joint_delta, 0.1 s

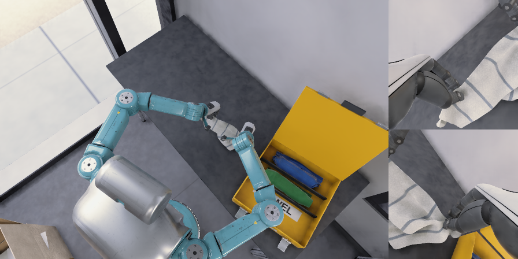R joints 87 30 -80 90 48 -68 54, 627 -110 132, 5 1 -100, 98 17 5, 0, tips 16 38 126, 21 51 126, 6 52 126. L joints 98 24 -96 88 52 -65 68, 621 75 130, 4 -1 -100, -99 11 -4, 0, tips 16 -35 124, 21 -50 125, 7 -47 125. Torso joints 265. Base. Camera 138 -251 1339, 28 27 -92, 62 -79 -4

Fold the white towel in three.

R535526505574520452529500t504535484i497477489m499489494 L533524517573512450523500t502470486i498520490m498511494 T498 B500500500
